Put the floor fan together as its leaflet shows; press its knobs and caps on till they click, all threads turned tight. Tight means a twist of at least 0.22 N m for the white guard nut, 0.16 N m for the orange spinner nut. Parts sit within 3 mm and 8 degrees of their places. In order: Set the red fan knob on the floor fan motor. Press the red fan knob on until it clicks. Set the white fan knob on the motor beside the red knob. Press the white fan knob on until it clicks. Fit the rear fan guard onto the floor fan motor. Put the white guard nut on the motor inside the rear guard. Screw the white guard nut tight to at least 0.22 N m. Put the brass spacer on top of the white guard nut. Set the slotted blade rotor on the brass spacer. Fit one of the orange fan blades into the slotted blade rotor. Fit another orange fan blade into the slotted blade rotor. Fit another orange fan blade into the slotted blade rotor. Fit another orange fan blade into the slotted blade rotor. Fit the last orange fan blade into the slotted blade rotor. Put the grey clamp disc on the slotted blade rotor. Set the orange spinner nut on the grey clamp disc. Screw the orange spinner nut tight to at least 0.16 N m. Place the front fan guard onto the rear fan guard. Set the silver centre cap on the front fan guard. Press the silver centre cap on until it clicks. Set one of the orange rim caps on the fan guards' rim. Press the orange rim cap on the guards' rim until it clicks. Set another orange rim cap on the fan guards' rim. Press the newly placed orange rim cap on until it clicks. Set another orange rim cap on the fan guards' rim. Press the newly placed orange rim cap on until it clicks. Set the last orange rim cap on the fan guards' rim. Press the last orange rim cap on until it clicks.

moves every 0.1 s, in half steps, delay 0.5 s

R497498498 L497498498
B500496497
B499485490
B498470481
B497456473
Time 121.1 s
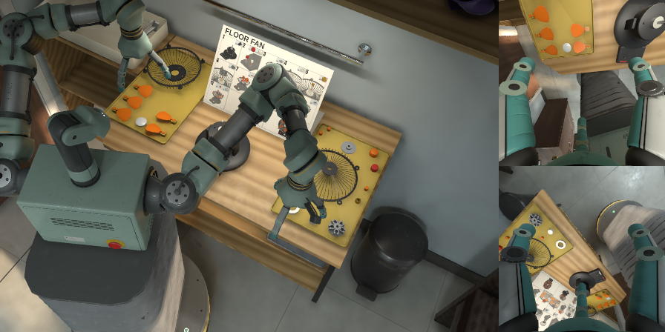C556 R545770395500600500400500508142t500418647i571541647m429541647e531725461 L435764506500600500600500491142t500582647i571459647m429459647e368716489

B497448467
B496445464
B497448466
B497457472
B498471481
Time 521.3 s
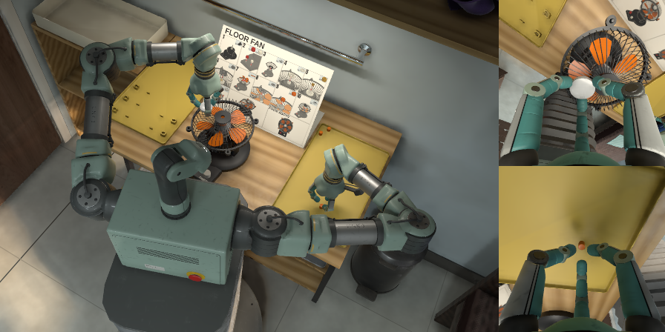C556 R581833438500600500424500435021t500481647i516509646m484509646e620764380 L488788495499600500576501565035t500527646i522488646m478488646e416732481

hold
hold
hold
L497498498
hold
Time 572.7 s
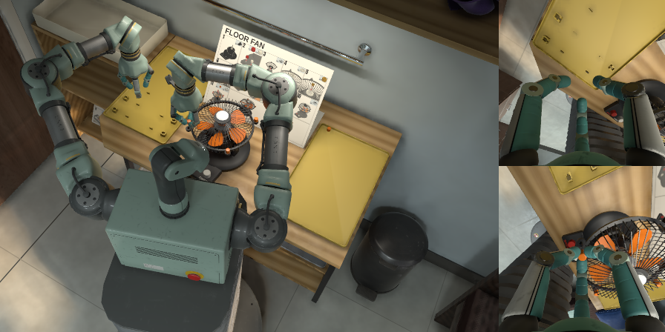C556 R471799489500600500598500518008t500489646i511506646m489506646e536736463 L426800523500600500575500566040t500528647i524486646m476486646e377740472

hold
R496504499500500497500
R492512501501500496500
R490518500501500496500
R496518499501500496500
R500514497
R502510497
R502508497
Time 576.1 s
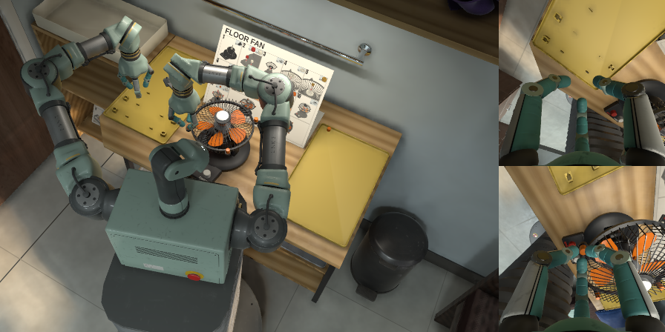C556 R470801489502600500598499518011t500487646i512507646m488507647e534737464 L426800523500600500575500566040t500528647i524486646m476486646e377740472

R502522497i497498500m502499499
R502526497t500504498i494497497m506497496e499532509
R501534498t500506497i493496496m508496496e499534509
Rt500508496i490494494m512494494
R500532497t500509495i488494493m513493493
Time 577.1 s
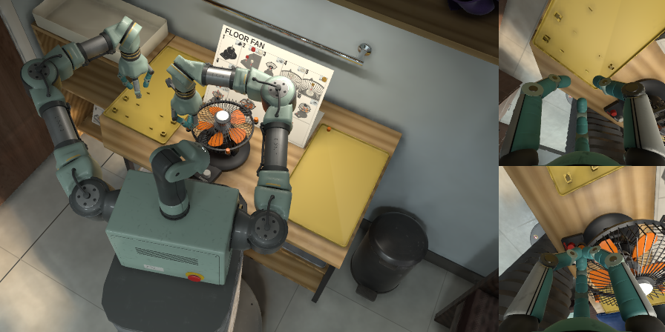C556 R470802489500600501599500517000t500493647i507503647m493503647e536739464 L426800523500600500575500566040t500528647i524486646m476486646e377740472

R504452498i488494493
R521412498499506502500t500503497i493497495m508496495
R550386496502516501500t500494499i503502498m497502498
R595414495502530501500t500489501i509506501m490506500
R634454496502540501500t500489501i509506501m490506501
R658490501500548503500t500493501
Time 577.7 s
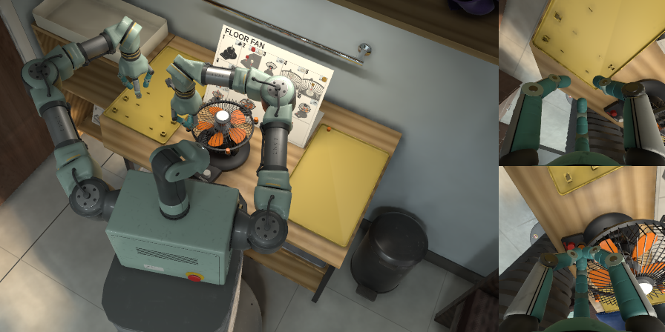C556 R470802489500600500598500517000t500493646i507504647m493503647e536739464 L426800523500600500575500566040t500528647i524486646m476486646e378740472

R665504501499550502500
R660516500499550502500
R657526498499550502500
R654538499500550503500e615546448
R654548499499550502500
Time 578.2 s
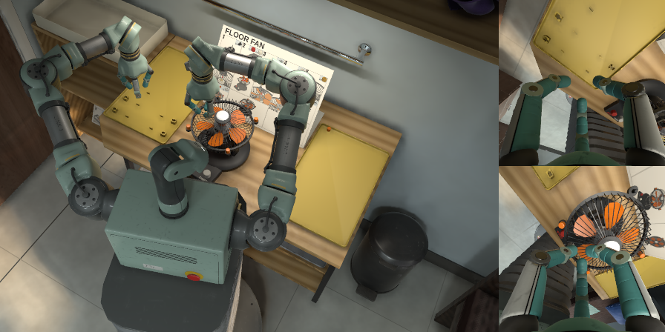C556 R487786490499600501600501499017t500482647i514508646m486508646e548728459 L426800523500600500575500566040t500528647i524486646m476486646e377740472

R652556499499550502500
R649562499499550502500
R646564500500550503500
R645566501502550501500
R646566500500550500500
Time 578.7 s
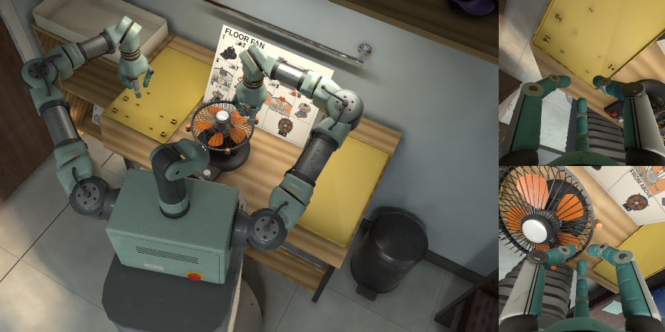C556 R522791490497600501592503462021t500481647i516510646m484509647e577733448 L426800523500600500575500566040t500528647i524486646m476486646e377740472

R646568500499550502500
R645568501499550502500
R641568506499550502500
R625562536499550502500
R603556570499550502500
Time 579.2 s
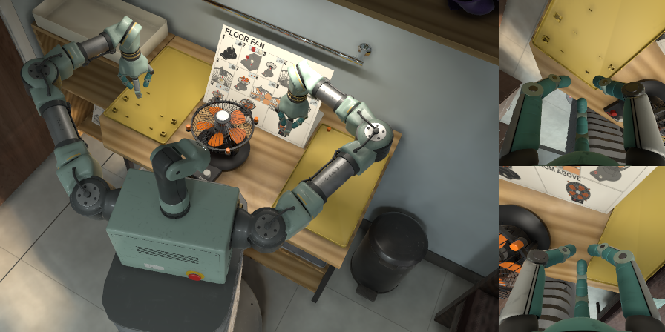C556 R555805491496600502571504430021t500481647i516510646m484509647e597744434 L426800523500600500575500566040t500528647i524486646m476486646e377740472

R567546595500546503500
R539540603500540500500
R521534597500534500500
R512532578500528500500
R506528556502522501500
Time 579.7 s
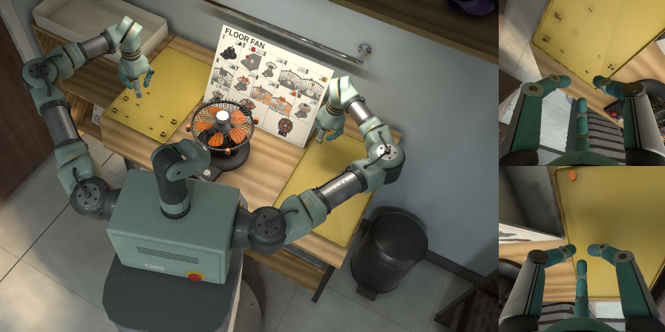C556 R586821495494600502539504408021t500481647i516510646m484509647e606754424 L427800523500600500575500566040t500528647i524486646m476486646e377740472

R502520534502514501500
R500512517
R498504506
hold
hold
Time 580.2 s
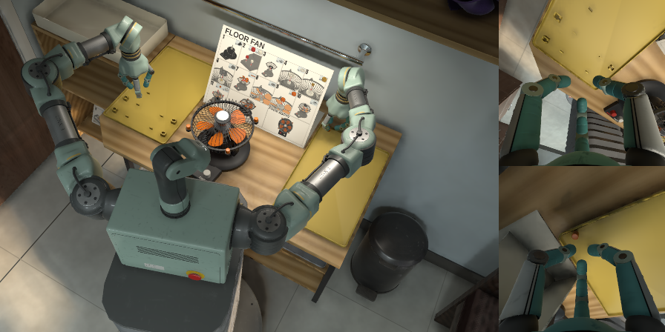C556 R595830515494600502512503401021t500481647i516510646m484509647e592762442 L426800523500600500575500566040t500528647i524486646m476486646e377740472

hold
hold
hold
R496496495
R495496496
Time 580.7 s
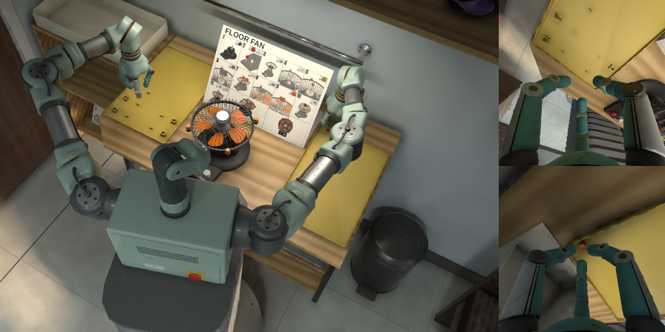C556 R595833519493600503507504400021t500481647i516510646m484509647e585765447 L426800523500600500575500566040t500528647i524486646m476486646e377740472

hold
hold
hold
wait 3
R498512493
R497528490
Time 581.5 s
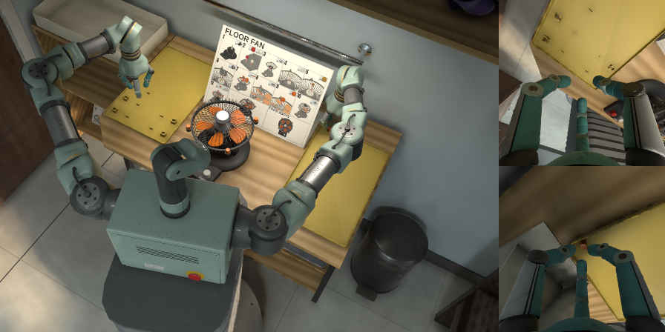C556 R594833519494600503507504400021t500481647i516510646m484509647e585765447 L426800523500600500575500566040t500528647i524486646m476486646e377740472

R497536490
R498530493
R498520496
R498512496
hold
Rt500502501i497498500m504498500
R499510494498502499500t500503501i496497500m505497500
Rt500503501m505497500
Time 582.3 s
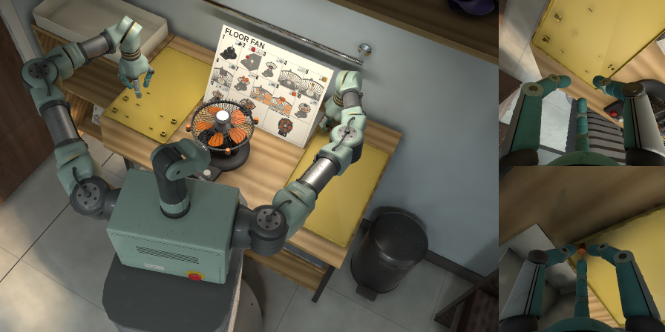C556 R594838518493600503507504400021t500481647i516510646m484509647e586768447 L426800523500600500575500566040t500528647i524486646m476486646e377740472

Rt500504501i496497500m505497500
Ri496498500m505497499
Rt500504500i496498500m506497499
Rt500505500i495498500m506497500
Rt500506500i499500500m501500500
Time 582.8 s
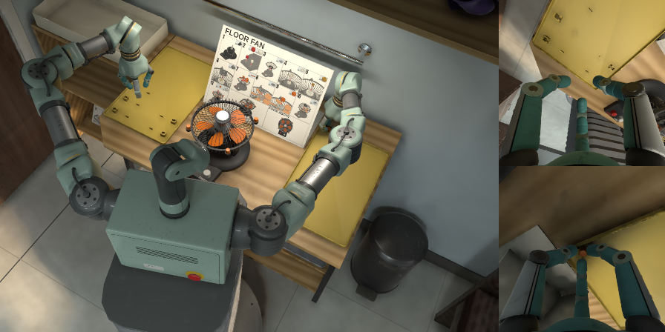C556 R594838519494600505507505400016t500484646i514508647m486508647e585768447 L426800523500600500575500566040t500528647i524486646m476486646e377740472

R499508484t500502499i497499498m503499498
R494490468t500504497i493496495m507496495
R486470445t500505497i492495495m509495495
R473458421m507496497
R463458404498498499500t500504498i493497497m506497496
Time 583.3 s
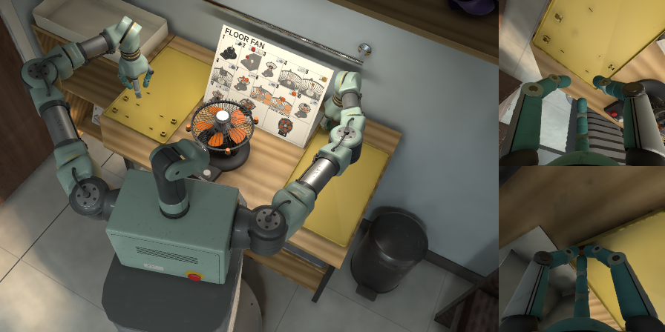C556 R594838519494600505506506400006t500487647i510505647m492504647e585768447 L426800523500600500575500566040t500528647i524486646m476486646e377740472

R453464391t500499501i501502502m499501501
R452468403498496499500t500503501i498500502m502500501
R466480438i497499501
Rt500505500i495498500
Rt500503499i495498498m505497498
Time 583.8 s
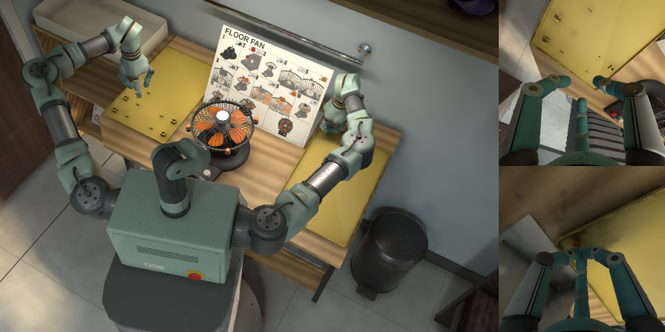C556 R592835512494600504506504400000t500490646i507503645m495502646e594764439 L427800523500600500575501566040t500528647i524486646m476486646e377740472

R500498500t500505497i493496496m507496496
Rt500505497i493496496
hold
R504496501500496500500
R525498513502482501500t500499499i499500498m501500498
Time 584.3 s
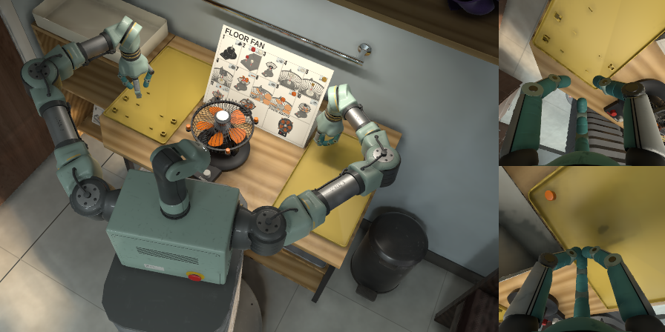C556 R584829495495600504508504400000t500491648i507504648m494504648e605761425 L426800523500600500575500566040t500528647i524486646m476486646e377740472

R545500530503468500500t500492500i507504499m493504499
R555502543504458501500t500488500i511507499m488507499
R551504549503458500500t500490500
R537506551503464500500
R523506554504470498500
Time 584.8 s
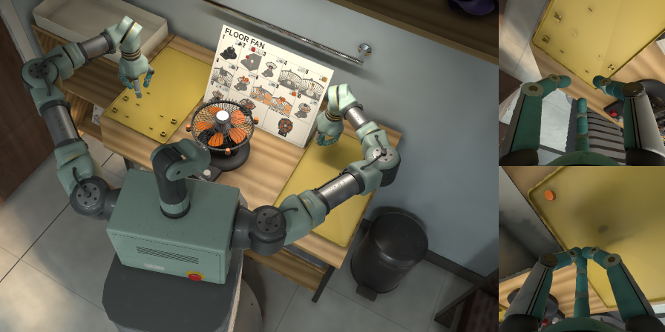C556 R585829495495600503509503400000t500492647i507503648m494503648e605761426 L426800523500600500575500566040t500528647i524486646m476486646e377740472

R509506556504476498500
R501506553501480498500
R489504542501486498500
R484502525
R483498513
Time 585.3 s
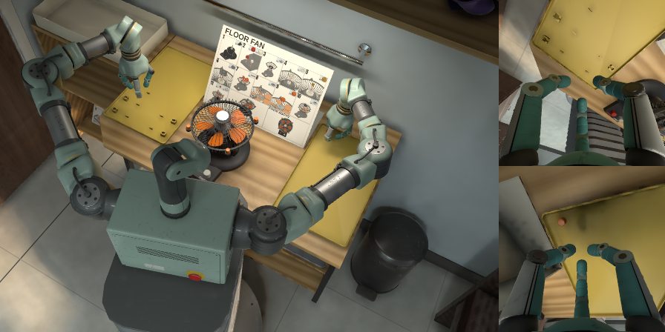C556 R595830505493600503535505406023t500480647i517510647m483510646e600761432 L427800523500600500575500566040t500528647i524486646m476486646e377740472

R489498505
R494496501
R498498499500498500500
hold
hold
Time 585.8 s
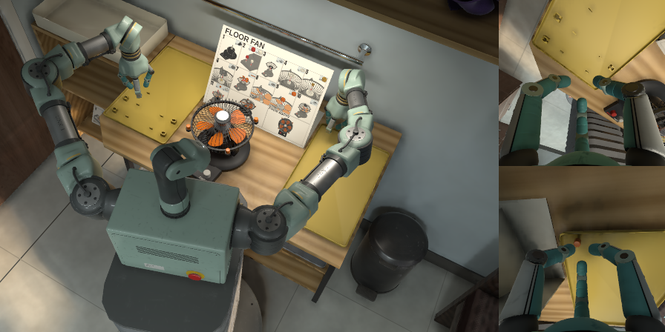C556 R595832515494600503548506412025t500480647i518510647m482510647e590763443 L426800523500600500575500566040t500528647i524486646m476486646e377740472

hold
hold
R498496496
hold
hold
